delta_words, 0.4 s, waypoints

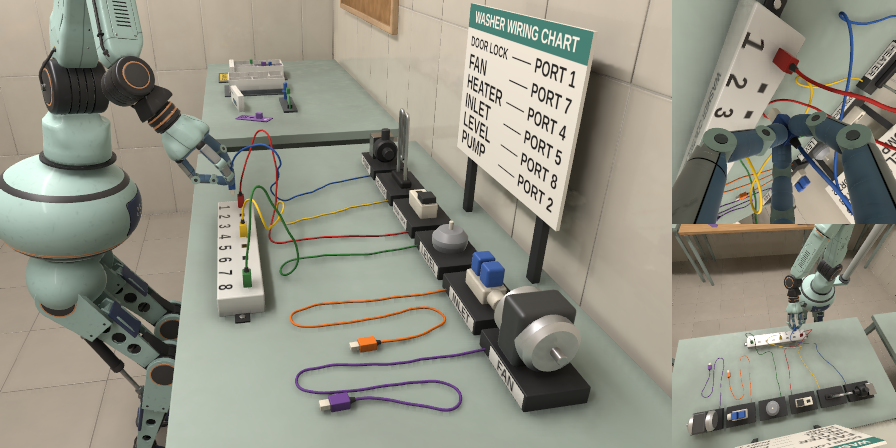R -220 416 1040, 61 78 11, 77 -62 14, 7, tips 0 -5 142, 14 5 145, -13 5 145. Base. Camera 536, 0 45 90, 100 0 0

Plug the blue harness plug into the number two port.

R right 14 down 37 away 3 tipright 2 close 7t500503498i475494485m525494485 B500500500
